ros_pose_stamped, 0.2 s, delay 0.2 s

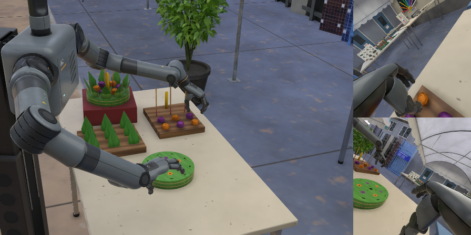R 471 -165 172, 29 41 -87, 66 57 49, 96, tips 17 -13 122, 29 106 123, 6 107 125, -18 107 121. L 578 481 113, 0 -1 -100, -100 0 0, 48, tips 17 -15 123, 26 -79 125, 6 -79 124, -13 -40 67. Base. Camera 547 -1357 1038, -3 88 -47, 100 5 3
right_pose: {position: {x: 0.4710, y: -0.1652, z: 0.1722}, orientation: {x: 0.388, y: 0.885, z: 0.253, w: 0.053}}
right_gripper: {position: 0.0960}
right_thumb: {thumb_x: 0.0169, thumb_y: -0.0128, thumb_z: 0.1219}
right_index: {index_x: 0.0291, index_y: 0.1060, index_z: 0.1235}
right_middle: {middle_x: 0.0056, middle_y: 0.1071, middle_z: 0.1246}
right_ring: {ring_x: -0.0180, ring_y: 0.1069, ring_z: 0.1211}
left_pose: {position: {x: 0.5776, y: 0.4811, z: 0.1132}, orientation: {x: 0.706, y: -0.708, z: 0.005, w: 0.004}}
left_gripper: {position: 0.0475}
left_thumb: {thumb_x: 0.0170, thumb_y: -0.0149, thumb_z: 0.1234}
left_index: {index_x: 0.0265, index_y: -0.0788, index_z: 0.1246}
left_middle: {middle_x: 0.0056, middle_y: -0.0791, middle_z: 0.1244}
left_ring: {ring_x: -0.0131, ring_y: -0.0402, ring_z: 0.0668}
base: {forward: 0.0000, left: 0.0000, turn_left: 0.000}

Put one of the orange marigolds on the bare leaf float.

right_pose: {position: {x: 0.4705, y: -0.1651, z: 0.1725}, orientation: {x: 0.388, y: 0.885, z: 0.253, w: 0.053}}
right_thumb: {thumb_x: 0.0168, thumb_y: -0.0127, thumb_z: 0.1219}
right_index: {index_x: 0.0291, index_y: 0.1059, index_z: 0.1235}
right_middle: {middle_x: 0.0056, middle_y: 0.1070, middle_z: 0.1246}
right_ring: {ring_x: -0.0180, ring_y: 0.1068, ring_z: 0.1211}
left_pose: {position: {x: 0.5791, y: 0.4821, z: 0.1085}, orientation: {x: 0.708, y: -0.707, z: 0.006, w: 0.001}}
left_gripper: {position: 0.0478}
left_thumb: {thumb_x: 0.0171, thumb_y: -0.0148, thumb_z: 0.1234}
left_index: {index_x: 0.0264, index_y: -0.0794, index_z: 0.1246}
left_middle: {middle_x: 0.0056, middle_y: -0.0794, middle_z: 0.1241}
left_ring: {ring_x: -0.0131, ring_y: -0.0402, ring_z: 0.0669}
